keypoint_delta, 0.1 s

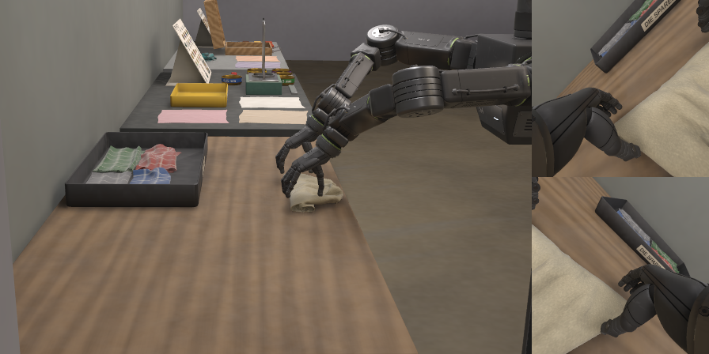R 90 529 1948, 0 100 0, -100 0 -3, 64, tips 12 1 105, 18 78 105, 3 78 105, -11 79 102, -23 79 90. L 100 530 1738, 0 100 0, 100 0 3, 65, tips 13 0 104, 18 -78 105, 3 -79 105, -10 -79 102, -24 -80 90. Base. Camera 570, 0 27 96, 100 -1 0

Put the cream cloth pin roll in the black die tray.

R500512499496501501505501501t500500500i500500500m500500500r500500500l500500500 L500512501504501499495501499t500501500i500500500m500500500r500500500l500500500 B500500500
